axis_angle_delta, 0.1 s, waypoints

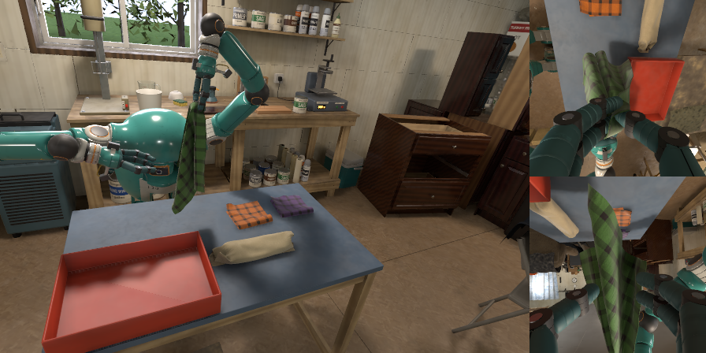R 428 -65 252, -2 94 -34, -100 -3 0, 40, tips 0 -29 145, 12 28 147, -12 28 147. L 429 93 444, 20 -19 -96, 98 2 20, 0, tips 0 5 145, 12 -3 147, -12 -3 147. Base. Camera 1330 -113 689, -79 40 -46, 40 91 11

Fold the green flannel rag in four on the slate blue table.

right thumb: 0.0 0.1 0.0; index: 0.0 0.0 0.0; middle: 0.0 0.0 0.0
left position: 0.1 0.0 0.0; rotation: -0.88 0.46 0.09 0.4; thumb: 0.0 -2.2 -1.3; index: 0.0 2.0 -1.1; middle: 0.0 2.0 -1.1
base: 0.0 0.0 0.0
